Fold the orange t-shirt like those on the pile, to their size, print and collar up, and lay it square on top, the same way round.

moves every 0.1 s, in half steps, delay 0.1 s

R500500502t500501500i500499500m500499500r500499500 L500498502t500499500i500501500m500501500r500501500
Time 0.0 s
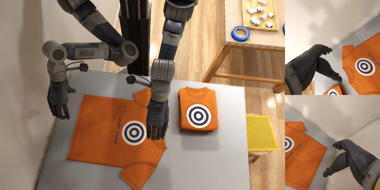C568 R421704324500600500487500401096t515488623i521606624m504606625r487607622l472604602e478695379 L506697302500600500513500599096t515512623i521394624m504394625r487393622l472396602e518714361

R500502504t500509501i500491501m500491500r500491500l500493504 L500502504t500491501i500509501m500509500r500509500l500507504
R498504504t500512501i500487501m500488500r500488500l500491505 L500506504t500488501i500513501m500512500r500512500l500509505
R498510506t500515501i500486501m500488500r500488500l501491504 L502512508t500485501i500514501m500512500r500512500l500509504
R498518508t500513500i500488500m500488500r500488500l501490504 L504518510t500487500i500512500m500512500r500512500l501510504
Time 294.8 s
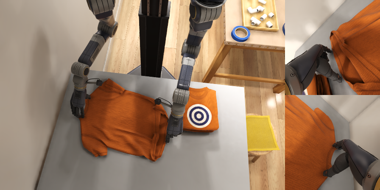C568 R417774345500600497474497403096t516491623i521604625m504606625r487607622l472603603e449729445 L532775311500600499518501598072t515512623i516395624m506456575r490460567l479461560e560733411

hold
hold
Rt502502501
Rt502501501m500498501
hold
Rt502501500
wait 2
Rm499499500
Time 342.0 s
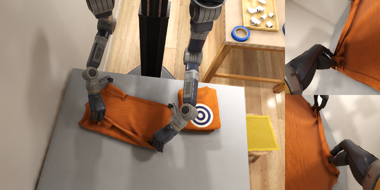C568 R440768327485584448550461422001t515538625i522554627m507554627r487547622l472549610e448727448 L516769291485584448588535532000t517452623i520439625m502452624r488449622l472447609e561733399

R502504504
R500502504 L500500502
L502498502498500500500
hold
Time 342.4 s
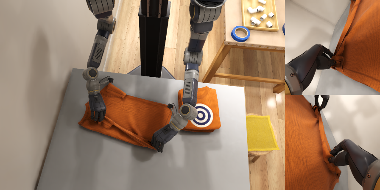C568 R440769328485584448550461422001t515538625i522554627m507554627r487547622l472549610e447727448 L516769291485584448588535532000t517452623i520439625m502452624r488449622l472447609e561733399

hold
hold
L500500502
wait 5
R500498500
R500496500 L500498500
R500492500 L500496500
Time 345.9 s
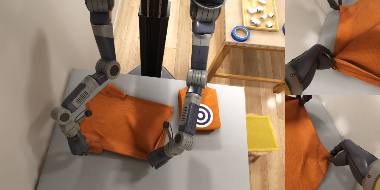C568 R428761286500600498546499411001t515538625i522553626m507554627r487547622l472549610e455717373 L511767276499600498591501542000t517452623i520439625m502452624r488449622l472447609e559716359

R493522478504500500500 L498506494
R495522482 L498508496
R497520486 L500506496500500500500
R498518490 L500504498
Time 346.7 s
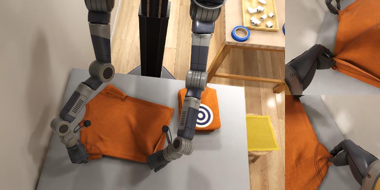C568 R426770280500600500546500411001t515538625i522553626m507554627r487547622l472549610e450712367 L511771274500600500591500542000t517452623i520439625m502452624r488449622l472447609e558714356

R500502500 L502500500
R500500502
L500498502
hold
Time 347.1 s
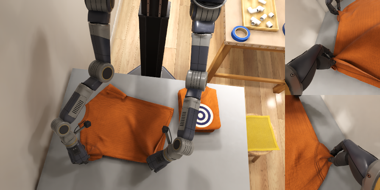C568 R426771280500600500546500411001t515538625i522553626m507554627r487547622l472549610e450712367 L511771274500600500591500542000t517452623i520439625m502452624r488449622l472447609e558714356

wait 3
Rt506541477i497477489m498488493r500503500l500503500 Lt504467480i500519493m502507496r500497500l500497500
R500496502t502517492i499496496m498502497r499512501l498512501 L502496502t500492494i500505498m501494500r500492501l499491501
R500494502t500489499i499515500m498513499r499522502l499524501 Lt498521501i500491501m501478502r499482501l499482501
Rt500479500i499519500m500516499r500523501l500522500 L502494502t497530501i499487500m500477502r499480501l500481500
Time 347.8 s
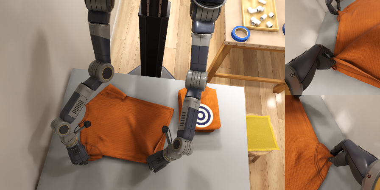C568 R426770280500600500546500411004t515539624i521557626m504559625r487559623l470561611e450712367 L511770274500600500591500542000t517454622i521438625m503445624r487440623l471438610e558714356

R502496502t501476500i499521499m500519500r501514499l501513499 Lt497533502i500485501m502479501r500488499
R502494502t500486500i500511499m500511500r501508498l502507499 L500496504t499516500i500493500r501492499l501492499
Rt500497500i500503499m500504500l501504499 L500496504t500504500l501496499
R500496502 L500496502m500499500
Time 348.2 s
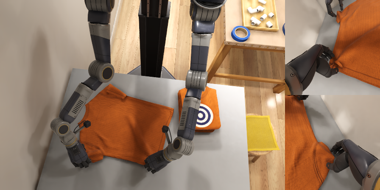C568 R426770279500600500546500411044t515517624i521576625m504576625r488575622l472577610e450712367 L511770274500600500591500542043t515483624i521425625m504425625r488426622l472423610e558714356

R500496502 L500496502
R500494502 L500494502r500499500
hold
R502496502e502492492 L502496502
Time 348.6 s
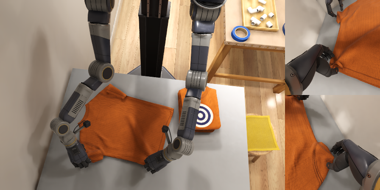C568 R426769279500600500546500411042t515518625i521575625m504575625r488575622l472578609e450712367 L511769274500600500591500542042t515482624i521425625m504425625r488424622l472423609e558714356

R502496502e504492492 L502496504
R502496502e500496494 L502496504
hold
hold
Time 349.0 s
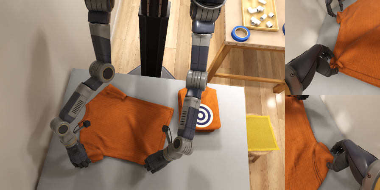C568 R426769279500600500546500411042t515518625i521575625m504575625r488575622l472578609e451711366 L511769274500600500591500542042t515482624i521425625m504425625r488424622l472423609e558714356

hold
R502496504500502500500 L500496502500496500500
R502494504500506500500 L500496502500494500500
R502492504500510500500 L500494504500490500500
R502490504500514500500 L502494504500486500500
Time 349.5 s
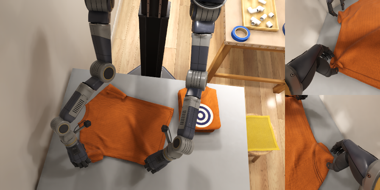C568 R426768280500600500542500409042t515518625i521575625m504575625r488575622l472578609e452712367 L511768274500600500589500546042t515482624i521425625m504425625r488424622l472423609e558715357

R504488504500516500500 L502492504500480500500
R506484504500520500500 L500490504500476500500
R508482504500524500500 L500488504500474500500
R510484504500526500500 L500486504500472500500
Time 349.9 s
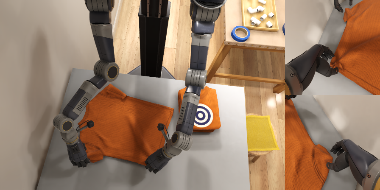C568 R427765280500600501528501404042t515518625i521575625m504575625r488575622l472578609e456715370 L511766275500600500579500561042t515482624i521425625m504425625r488424622l472423609e559718361

R510486502498528500500 L498488504500470500500
R510488502498528500500 L498488502500470500500
R510488500500528500500 L500488502500468500500
R512490501500528500500 L500488502500468500500
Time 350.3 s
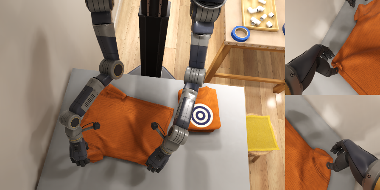C568 R429762280500600500507500400042t515518625i521575625m504575625r488575622l472578609e461717374 L511764275500600501563500578042t515482624i521425625m504425625r488424622l472423609e558721365

R512490499500528500500 L498488502500470500500
R514490499500526500500 L498488502500472500500
R516492499500524502500 L498490502500474500500
R514494499500522502500 L498490502500476500500
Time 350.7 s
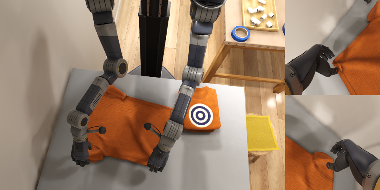C568 R432760279500600500486500401042t515518625i521575625m504575625r488575622l472578609e466718376 L510762275500600501544500590042t515482624i521425625m504425625r488424622l472423609e556722367

R512494499500518500500 L498490500498478500500
R510496498500516500500 L498492500498482500500
R508498498500510500500 L500494502500488500500
R504498500500506500500 L500496502500494498500
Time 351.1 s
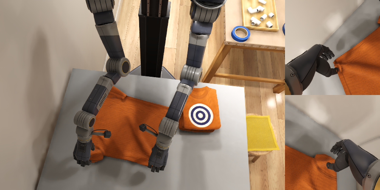C568 R435760279500600500474500403042t515518625i521575625m504575625r488575622l472578609e468718376 L510760274499600500531500595042t515482624i521425625m504425625r488424622l472423609e554722368

R502498502 L500498502500498498500
hold
hold
R498502502t500503500i500497500m500497500r500497500l500497500 L500500500t500496500i500503500m500503500r500503500l500503500
R496504502t501510499m500498500 L500504498t501490498i500505499m500503499
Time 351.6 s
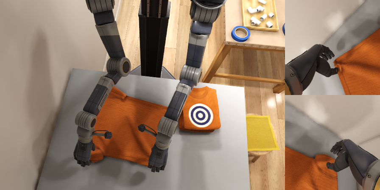C568 R435760279500600500473500404042t515518625i521575625m504575625r488575622l472578609e468718376 L510760274500600500530500595042t515482624i521425625m504425625r488424622l472423609e554722367

R494508502500498500500t500503500m500498500 L500508494t500497500i500503500m500503500
R492512502t500509498i500496499m500498499 L500512492t501489498i500506499m500503499
R490516502500498500500t499497500i500499500m500499500 L500516490t500503501i500499501m500499501
R490518502500496500500 L502518492m500500501
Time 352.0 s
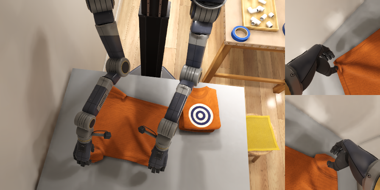C568 R433762278500600500474500403030t515526624i521571625m504572625r488573622l472575609e467718376 L510762272500600500530500595028t516473623i521431625m504429625r488427622l472425609e554721366

R492520502500496500500t500495501 L502518494t499506501
R492522502500496500500 L502520496
R494522502500496500500 L500522496
R496522502500496500500 L500522498
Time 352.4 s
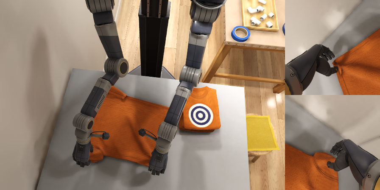C568 R431767278500600500477500403035t515522624i521571625m504572625r488573622l472575609e465718376 L510767271500600500530500595035t515478624i521428626m504428626r488427622l472425609e553721365

R496520502500496500500 L500518500
R498516502 L502516500
R500510502498498500500 L502512500
R500506502
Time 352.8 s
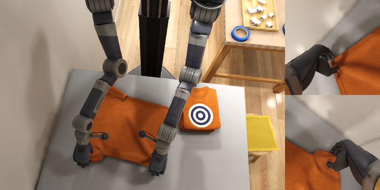C568 R430772278500600500480500402035t515522624i521571625m504572625r488573622l472575609e464719376 L510772270500600500530500595035t515478624i521428626m504428626r488427622l472425609e553721365

L500500502
hold
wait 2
R502500502 L500500502
R502502502 L500502502500500502500
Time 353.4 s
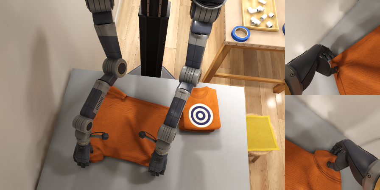C568 R430772278500600500480500402035t515522624i521571625m504572625r488573622l472575609e464719376 L510772270500600500530500595035t515478624i521428626m504428626r488427622l472425609e553721365

L500502502
R500502502 L502502502
R500502502 L502502502
R500502502 L502502502
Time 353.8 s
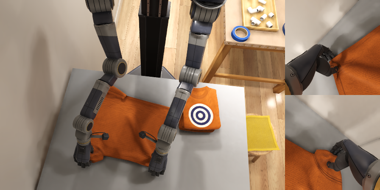C568 R431773278500600500480500402035t515522624i521571625m504572625r488573622l472575609e464719376 L510773270499600500530500595035t515478624i521428626m504428626r488427622l472425609e553721365

R500502502 L500502502
L500502502
R500502502 L500502502
L502502502
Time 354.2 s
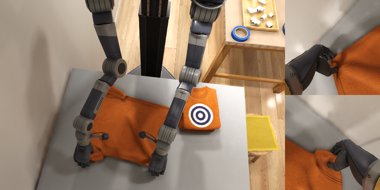C568 R430774278500600500480500402035t515522624i521571625m504572625r488573622l472575609e463719376 L510774270499600500530500595035t515478624i521428626m504428626r488427622l472425609e553721365

R502502502 L502502502
R502504502 L500504502
R500504502 L500504502
R500506502
L500506502
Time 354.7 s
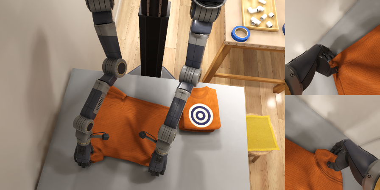C568 R431774278500600500480500402035t515522624i521571625m504572625r488573622l472575609e463718376 L510774270499600500530500595036t515478624i521428626m504428626r488427622l472425609e553721365

Lt501500501
hold
hold
Lt501500500
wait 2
Rt500505500i500496500m500496500r500495500l500495500 Lt500494500i500506500m500506500r500505500l500505500
hold
Rt500505500i500496500m500496500r500495500l501495500 Li500507500m500506500r500505500l500505500
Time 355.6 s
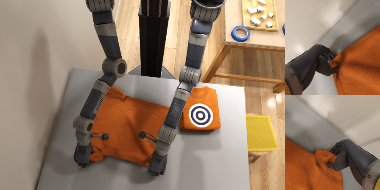C568 R431774278500600500480500402030t515523624i521569625m504569625r488569622l472571609e463718375 L510774270499600500530500595030t514477625i521432626m504433626r488431622l472429609e553721365

Rt500505500i500496500m500496500r500495500l501495500 Lt501493499i500507499m500506499r500505500l500505500
Rt500505500i500496500m500496500r500495500l500495500 Lt501493499i500507499m500506499r500505500l500505500
Rt500505500i500496500m500496500r500495500l500495500 Li500506500m500506500r500505500l500505500
Rt500506499i500496500m500496500r500495500l500495500 Lt500495500i500504500m500505500r500505500l500505500
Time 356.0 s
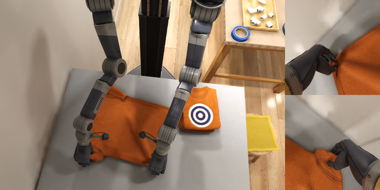C568 R431774278500600500480500402023t515526625i521564625m504565625r488563622l472565609e463718375 L510774270499600500530500595017t515472624i521440625m504440625r488437622l472435609e553721365

Rt500506499i500496500m500496500r500495500l500495500 Lt500496500i500505500m500505500r500505500l500505500
Rt500506500i500496500m500496500r500495500l500495500 Lt500495500i500506500m500506500r500505500l501505500
Ri500496500m500495500r500494500l500495500 L502508502t500494500m500505500r500505500l501505500
Rt500505500i500495500m500495500r500494500l500495500 Lt500493500i500506500m500506500r500505500l500505500
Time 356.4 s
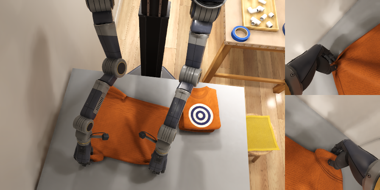C568 R431774278500600500480500402014t515530625i521559625m504559625r488557622l472559609e463718375 L510774270499600500530500595009t515469625i521445626m504446626r488443622l473441609e553721365

Rt500507499i500495500m500495500r500494500l500495500 Lt500498499i500506499m500506499r500506500l500505500
R500508502t500507499i500495500m500495500r500494500l500495500 Li500507498m500506499r500506500l500505500
Rt501507500i500495500m500495500r500494500l500495500 Lt501487497i500506498m500503499r500507500l500507500
Rt501501500i500494500m500495500l501495500 L502506504t503470489i499513494m501505496l500505500
